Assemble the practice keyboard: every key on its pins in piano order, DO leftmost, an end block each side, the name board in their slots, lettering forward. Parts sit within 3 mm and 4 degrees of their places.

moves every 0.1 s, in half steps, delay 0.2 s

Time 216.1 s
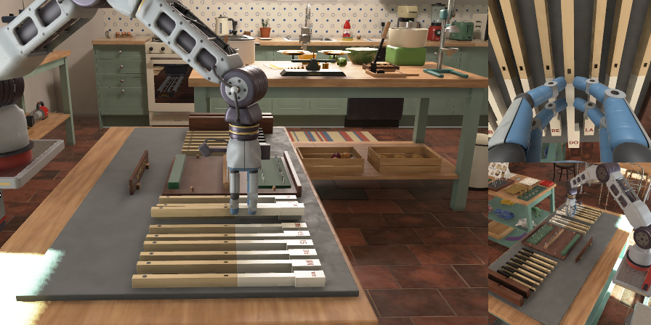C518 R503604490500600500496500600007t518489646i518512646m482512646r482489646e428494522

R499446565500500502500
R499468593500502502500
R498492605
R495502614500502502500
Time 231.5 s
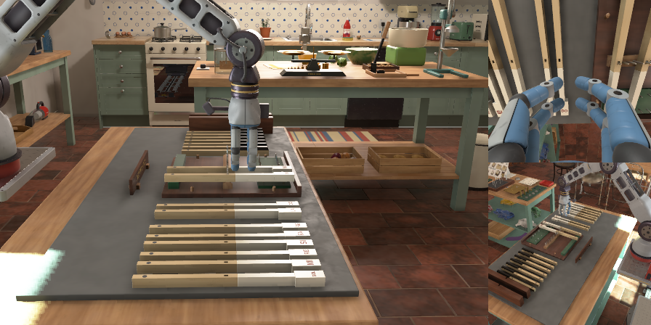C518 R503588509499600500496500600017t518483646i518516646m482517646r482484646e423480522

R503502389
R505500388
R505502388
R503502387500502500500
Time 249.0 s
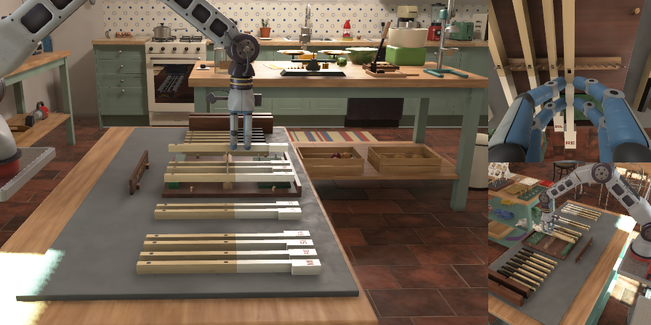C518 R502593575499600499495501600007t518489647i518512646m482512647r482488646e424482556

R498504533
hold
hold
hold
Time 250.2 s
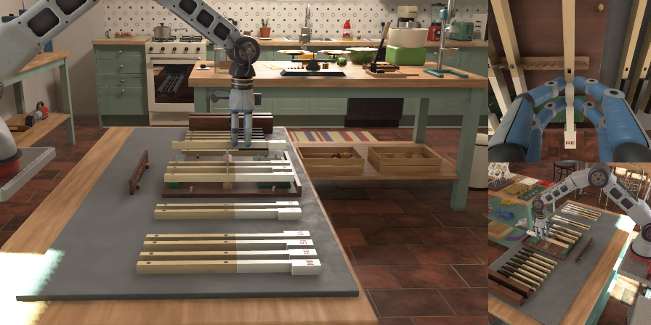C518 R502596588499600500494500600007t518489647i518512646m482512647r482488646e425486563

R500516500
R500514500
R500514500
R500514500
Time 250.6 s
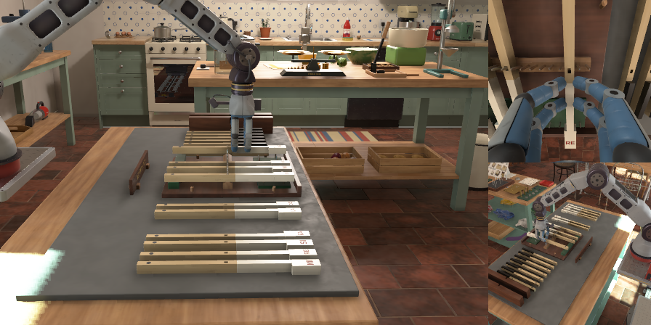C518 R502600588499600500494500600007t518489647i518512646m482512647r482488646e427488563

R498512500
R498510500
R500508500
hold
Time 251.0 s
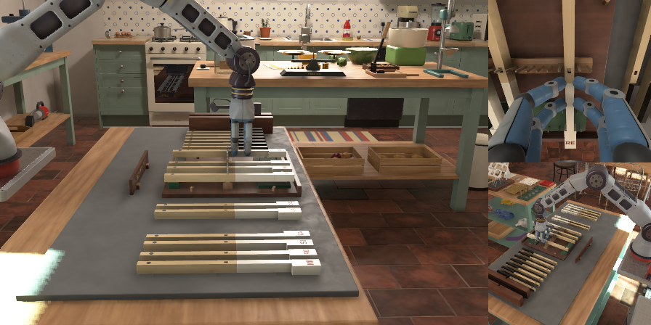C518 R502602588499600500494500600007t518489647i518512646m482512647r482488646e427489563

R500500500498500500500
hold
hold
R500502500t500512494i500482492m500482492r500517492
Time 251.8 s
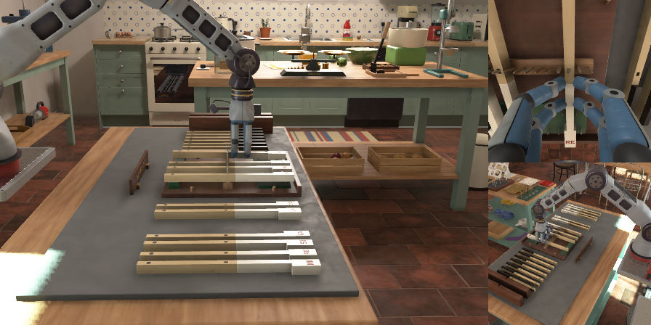C518 R502603588499600499494500600008t518488646i518512647m482512647r482488647e428489564

Rt500499500i500501500m500500499r500500499
Rt500497500i500503500m500503500r500497500
Rt500496500m500503500
Rt500498500
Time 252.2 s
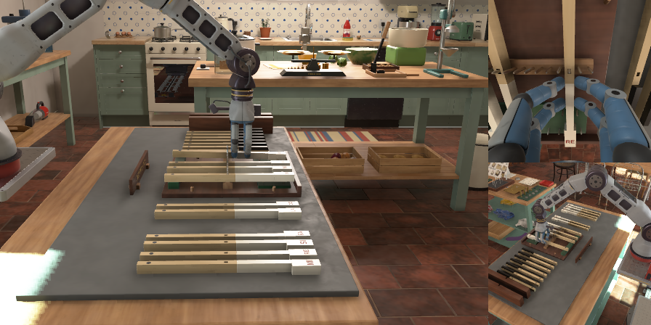C518 R502603588499600499494500600012t518486647i518515647m482514647r482486646e428489564

Rr500499500
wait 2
R501472494
R502448482
R501456445
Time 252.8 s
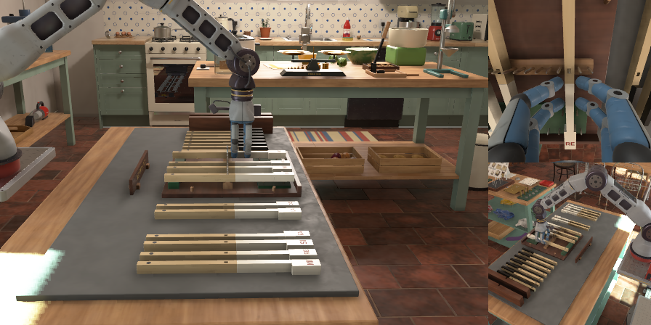C518 R502603588499600499494500600017t518484647i518517647m482517647r482483647e428489564

R502486411
R503500391
R505500386
R505500386500502500500
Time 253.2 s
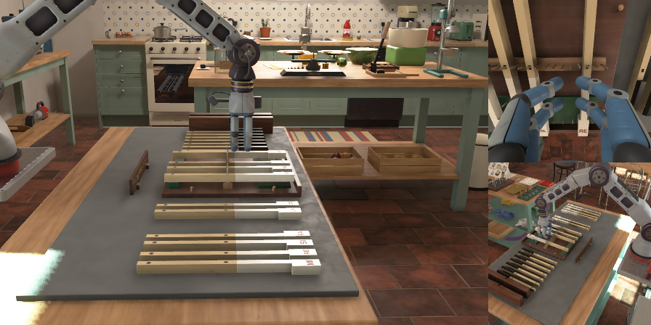C518 R502596578499600499495500600017t518484647i518517647m482517647r482483647e425484558

R505500386
R503500389
R503502387
R503502387500500500500
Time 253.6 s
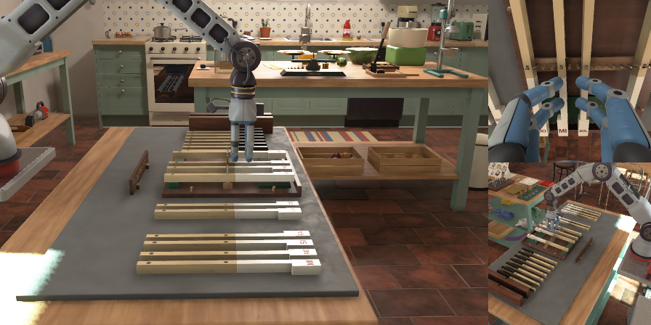C518 R503596554499600500495500600017t518484647i518517647m482517647r482483647e425481545

R505502386
R503500389
R503500389
R505500386500502498500
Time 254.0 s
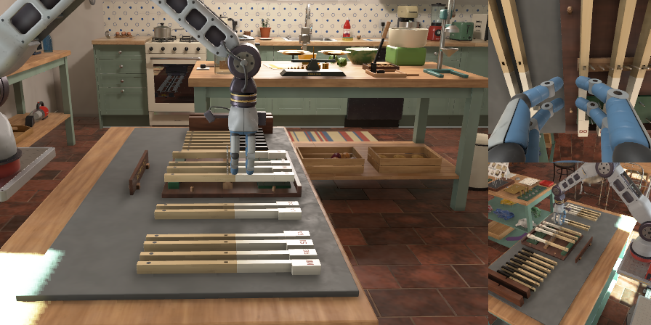C518 R503597531499600500495500600017t518484647i518517647m482517647r482483647e426481534

R505502386
R503502387
R505502388
R505502388
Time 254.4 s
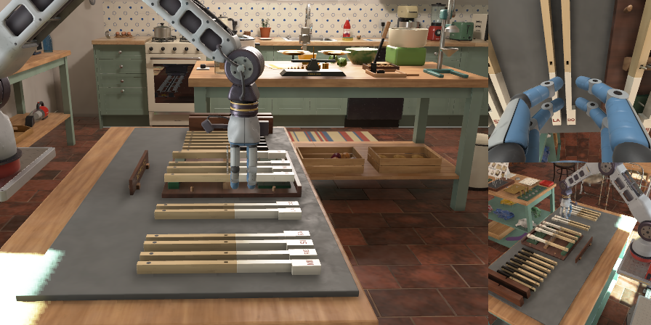C518 R503597507500600501496499600017t518484647i518517647m482517647r482483647e426483522

R505500388
R503502387
R503502387500502498500
R503506389
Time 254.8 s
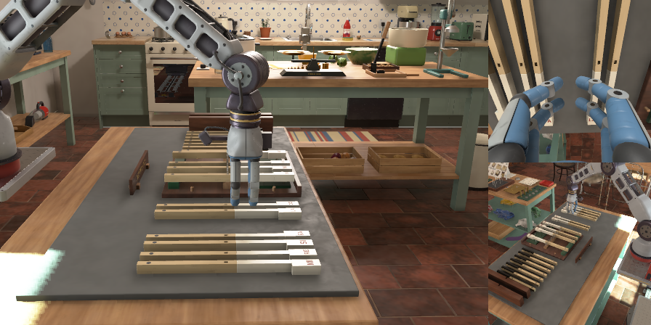C518 R504597484500600500496500600017t518484647i518517647m482517647r482483647e426487510

R504510395
R504514415
R502512437498500500500
R502508467
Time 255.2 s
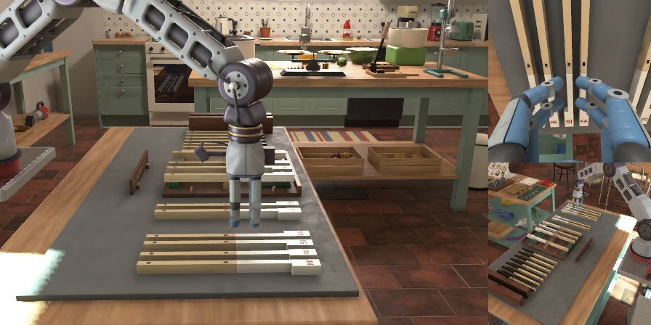C518 R504598461501600501497499600017t518484647i518517647m482517647r482483647e427494498

hold
R500500500
hold
R500502500
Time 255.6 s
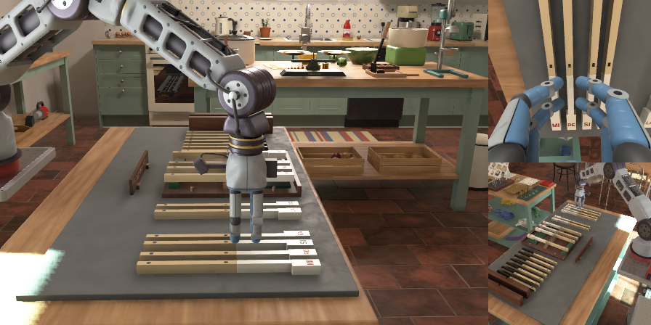C518 R504600453500600500497500600017t518484647i518517647m482517647r482483647e428499493

R502518502
R503536504500498500500
R503540504
R502530502
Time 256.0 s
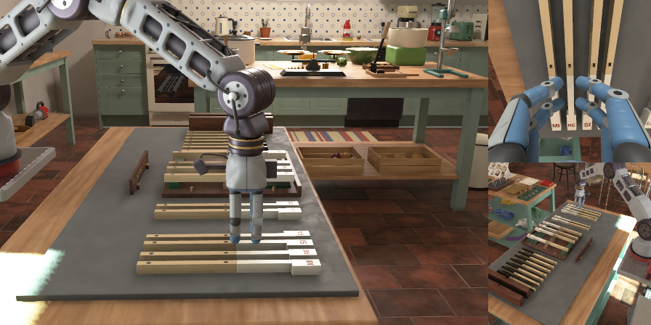C518 R504601453501600500497500600017t518484647i518517647m482517647r482483647e428499493

R502520502
R500518502
R500516500
R500516500
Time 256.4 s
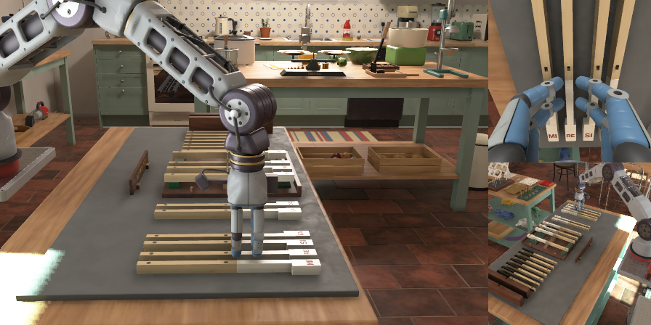C518 R505608453500600500496500600017t518484647i518517647m482517647r482483647e430503492

hold
R500504500
hold
Rt500502500i500498500m500498500r500500501
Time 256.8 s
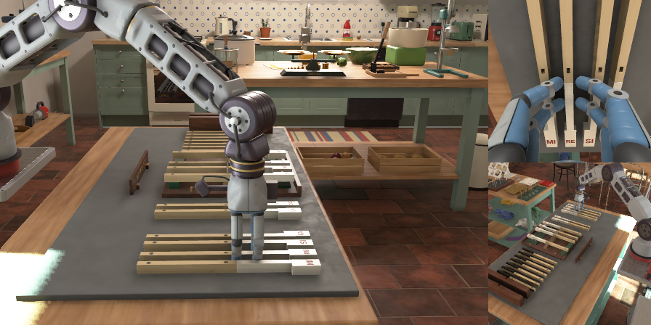C518 R505610453501600500496500600017t518484647i518517647m482517647r482485646e431504492

Rt500505500i500494500m500494500r500504501
Rt500505500
Rt500505500i500494500m500494500r500505500
Rt500504499i500495498m500494498r500505498
Rt500509495i500486493m500485493r500514493
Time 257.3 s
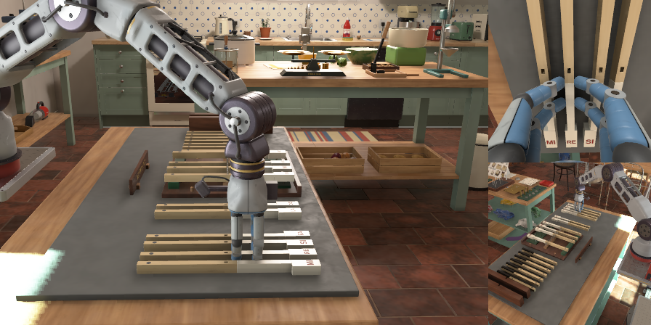C518 R505610453501600500496500600011t518487647i518514647m482514647r482487647e431504492

Rt500515492i500478488m500477488r500522488
Rt500516492i500477488m500476488r500523488
R500498500i500478489m500477488
R500488500
R500474500
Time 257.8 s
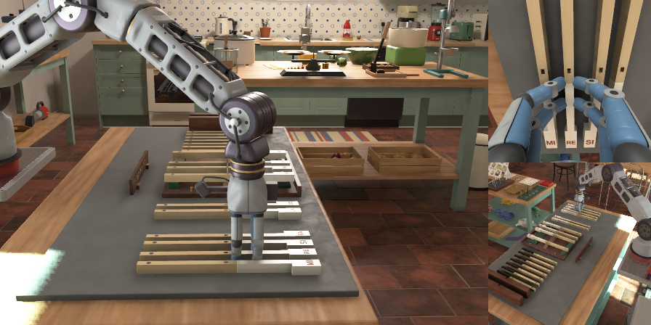C518 R505611453500600500496500600007t518488646i518512646m482512647r482488646e431504492

R500468500
R500472500
R500484500
R500492500
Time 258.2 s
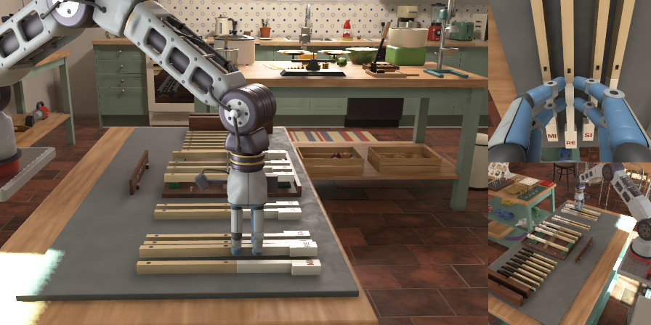C518 R505606453501600500496500600007t518488646i518512646m482512646r482488646e430502493

hold
hold
R500472502
R499444508
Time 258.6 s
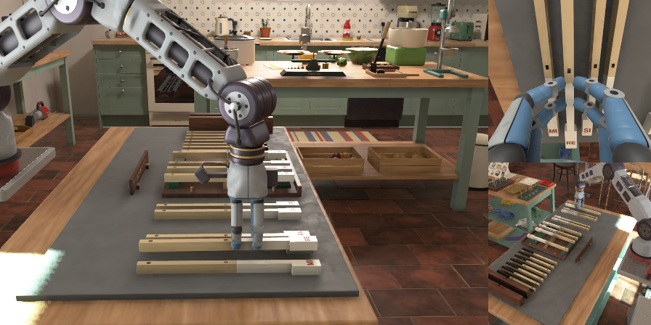C518 R505604453501600500496500600007t518488646i518512646m482512646r482488646e429501493

R499436536
R499454567
R499474593
R496490603
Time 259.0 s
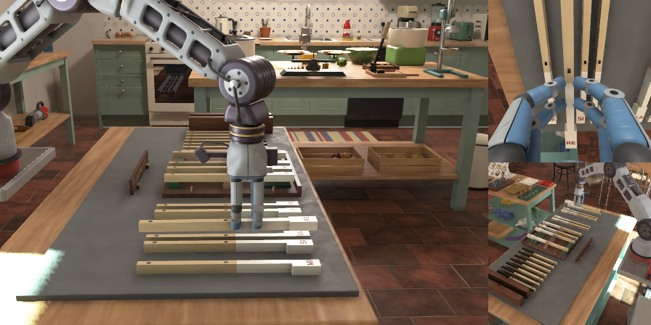C518 R504595458501600500496500600007t518488646i518512646m482512646r482488646e427496495

R495500610
R497500609500500502500
R497502611
R497502611
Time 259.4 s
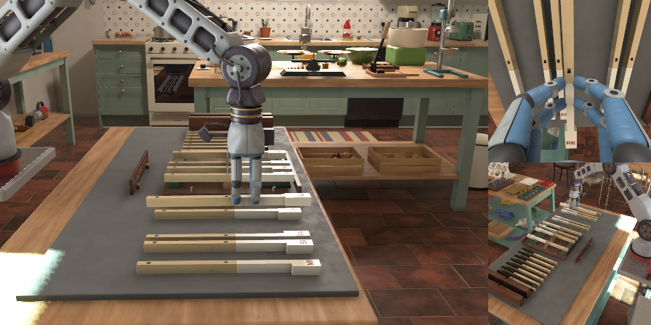C518 R504593479501600500496501600007t518488646i518512646m482512646r482488646e425487507

R497502609
R497502609
R497502609
R497500609
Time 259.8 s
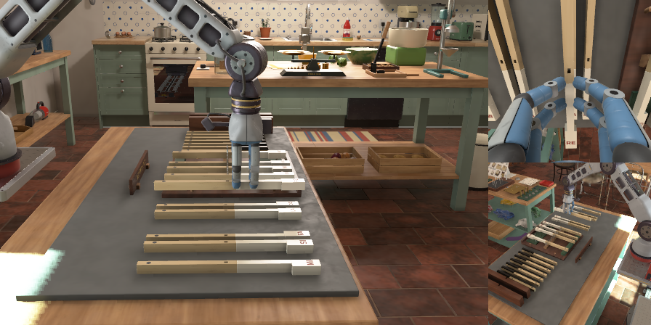C518 R504593502500600499496501600007t518488646i518512646m482512646r482488646e425483518

R497500609
R497502611
R497504609
R496504603
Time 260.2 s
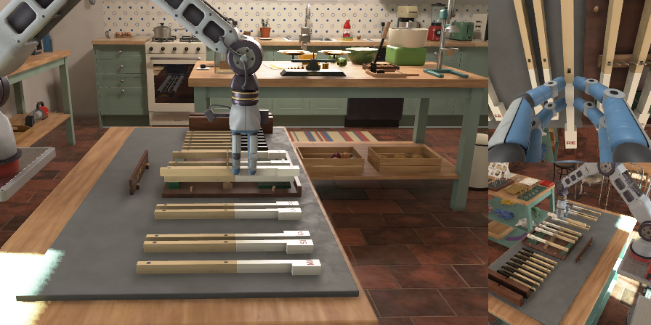C518 R504593525500600500496500600007t518488646i518512646m482512646r482488646e425480530

R497506583
R498506561
R500504532
hold
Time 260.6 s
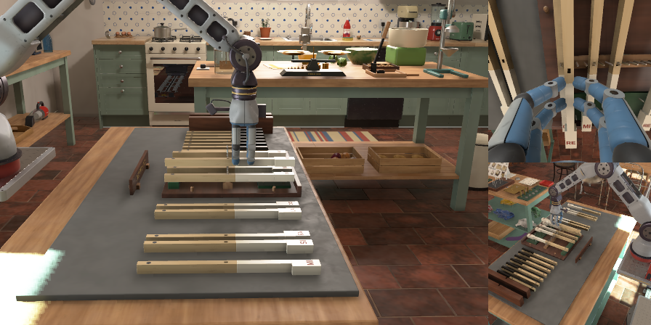C518 R503594545500600500496500600007t518488646i518512646m482512646r482488646e425480540

hold
hold
R497500496
R497502494500500502500
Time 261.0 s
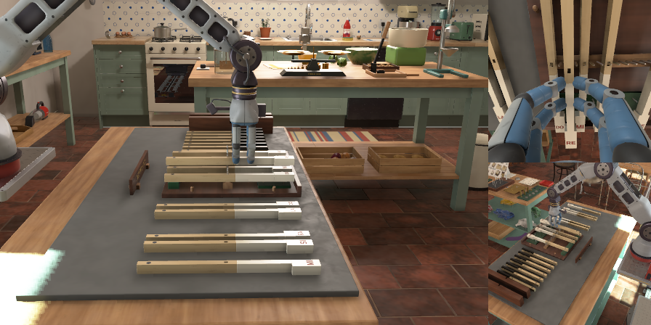C518 R504595548500600500496500600007t518488646i518512646m482512646r482488646e425481542

R497504496
R500508498
R500510500
R500514500
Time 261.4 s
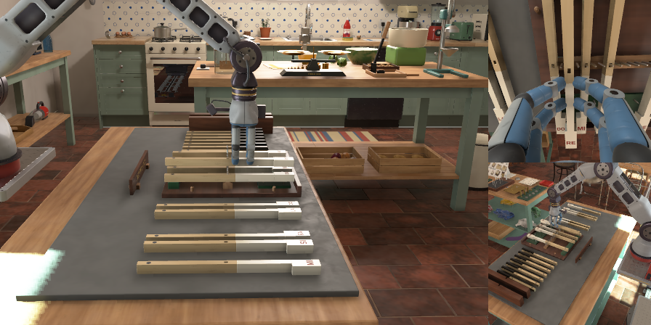C518 R503595547499600500496500600007t518488646i518512646m482512646r482488646e425481542

R500516500
R500518500
R500518500
R500514500
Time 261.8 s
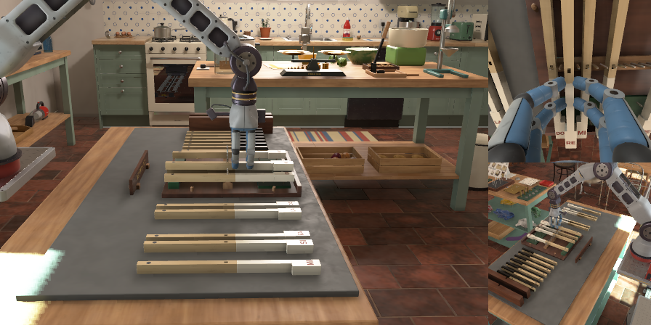C518 R503598547499600500496500600007t518488646i518512646m482512646r482488646e426482542

hold
hold
hold
Rt500508496i500489495m500488495r500512495
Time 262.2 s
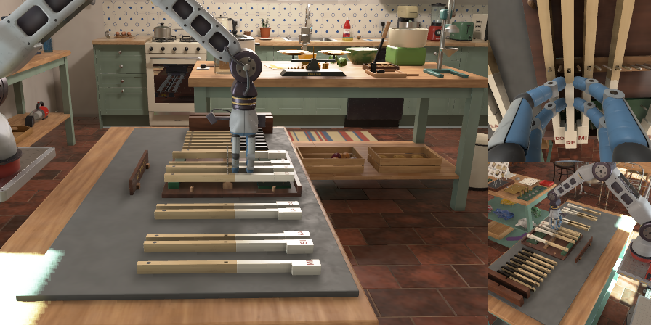C518 R503601547499600500496500600008t518488646i518512646m482512647r482488646e427483542

Rt500499500i500499500m500499500r500501500
Ri500501500m500501500r500499500
hold
Rt500499500r500500499
Ri500500499m500500499r500499500
Rt500497500i500502500m500502500r500498500
Rt500498500i500502500m500502500r500498500
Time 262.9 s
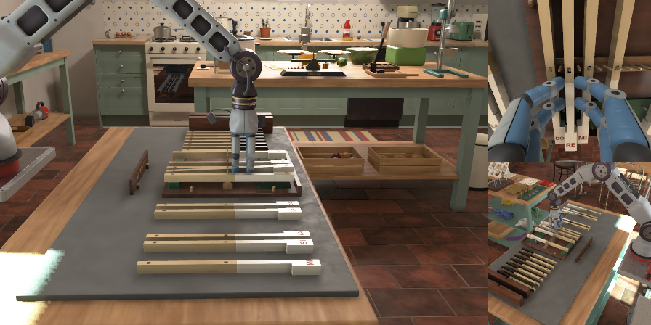C518 R503601547499600500496500600012t518486647i518514647m482514647r482486646e427483542

Rt500499500
hold
Rm500501500
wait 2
R500488484
R501476464
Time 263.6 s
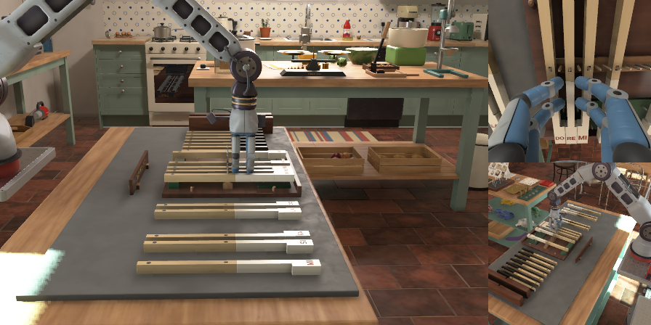C518 R503601547499600500496500600016t518484647i518516647m482516647r482484646e427483542

R501480435
R502494413
R502500399t500499500
R502500397
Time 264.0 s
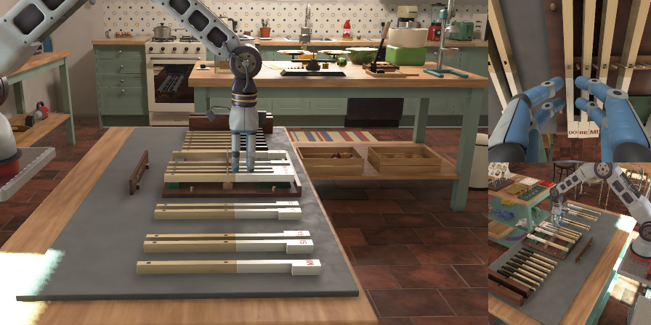C518 R503598538499600500496500600016t518484647i518516647m482516647r482484646e426482538

R502502397
R502502397500502498500
R504502397
R502502397
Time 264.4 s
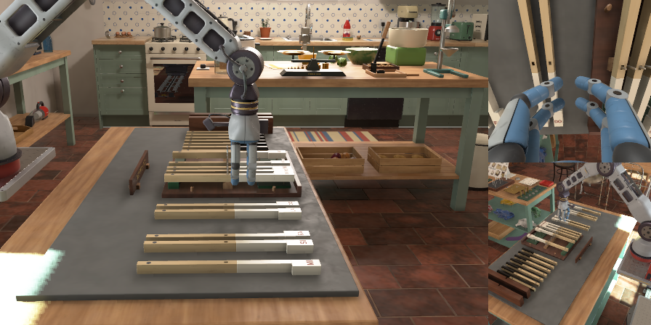C518 R503598516499600500496500600016t518483647i518516647m482516647r482484646e426482527

R502504397
R502502397
R504502397
R502502399
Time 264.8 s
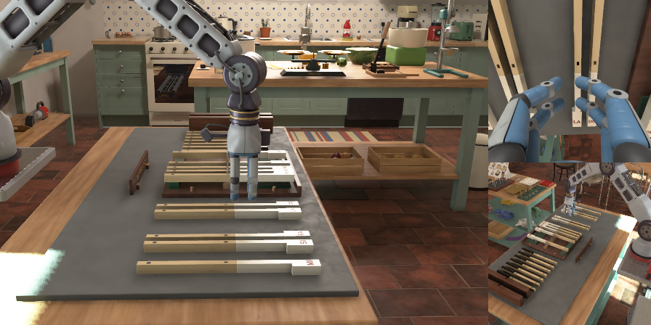C518 R503598494500600500497500600017t518483647i518516647m482516647r482484646e427485516

R503504401
R503506407
R504508423
R501506445
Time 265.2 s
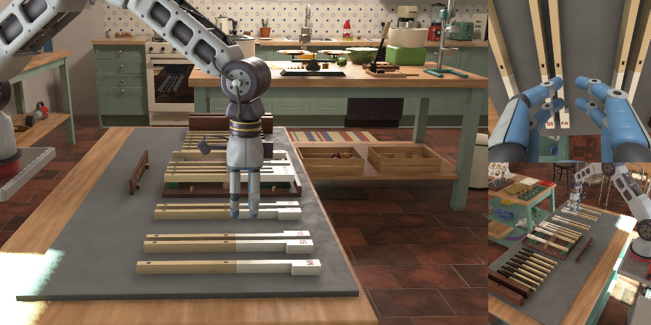C518 R504599473500600500497500600017t518483647i518516647m482516647r482484646e427490505

R500502470
hold
hold
hold
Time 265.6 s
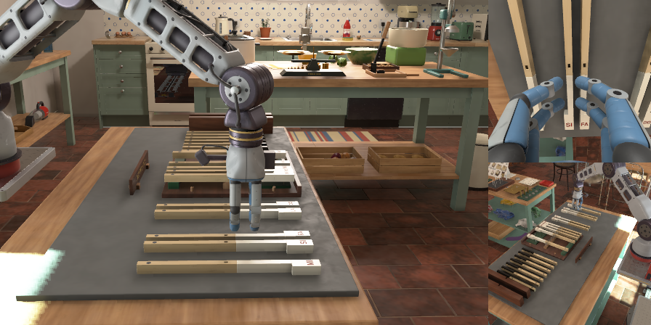C518 R504600463500600500497500600017t518483647i518516647m482516647r482484646e428494499

hold
R502520500
R502540500500498498500
R502542500
R502528500
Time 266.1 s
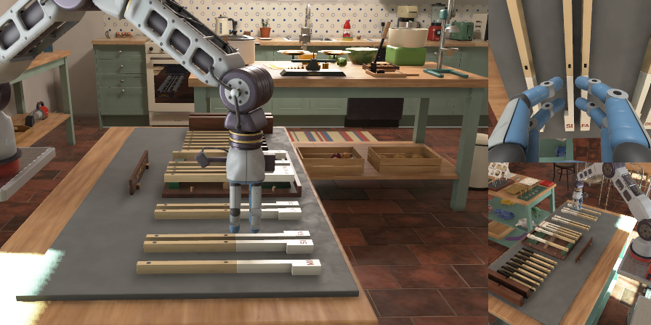C518 R504602463500600500497500600017t518483647i518516647m482516647r482484646e428495499

R502522500
R500518500
R500514500
R500514500
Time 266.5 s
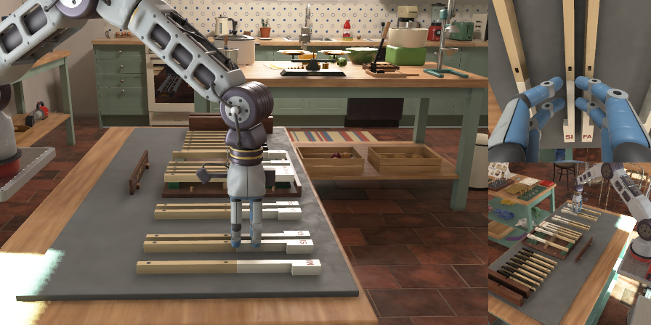C518 R504608463501600500496500600017t518483647i518516647m482516647r482484646e430498498

R500512502i500501500
hold
Rt500502500i500500501m500500501r500501500
Rt500505500i500498501m500497501r500505500
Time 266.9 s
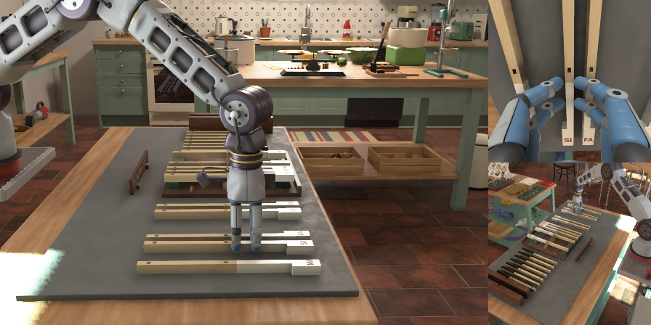C518 R504610463501600500496500600014t518483647i518514645m482514646r482484646e430499497

Rt500505500i500498501
Rt500502500i500502501m500496501r500499500
Rt500505498i500494498m500493497r500508497
Rt500511494i500485493m500485492r500517492
R500502500t500516492i500479489m500479488r500524488
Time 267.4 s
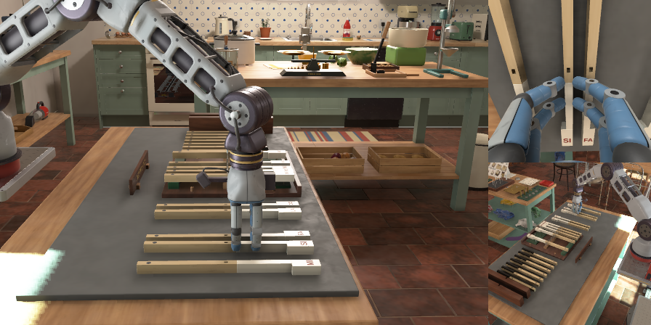C518 R504610463501600500496500600010t518486647i518512646m482511647r482485647e431500498

R500490500r500522489
R500478500
R500468500
R500470500
